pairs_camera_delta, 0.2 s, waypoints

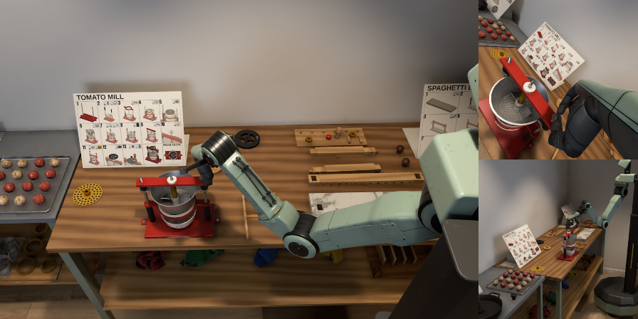R -110 55 1226, 2 70 71, -35 -66 66, 6, tips 22 37 129, 24 72 131, 8 53 78, -14 51 69. Base. Camera 1948, -2 -70 -72

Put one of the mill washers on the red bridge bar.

position x=+0 y=+6 z=+5 grip=-6 thumb thumb_x=+0 thumb_y=+4 thumb_z=-2 index index_x=+0 index_y=-4 index_z=-1 middle middle_x=+0 middle_y=+0 middle_z=+0 ring ring_x=+0 ring_y=-1 ring_z=+1 | base forward=+0 left=+0 turn_left=+0.0
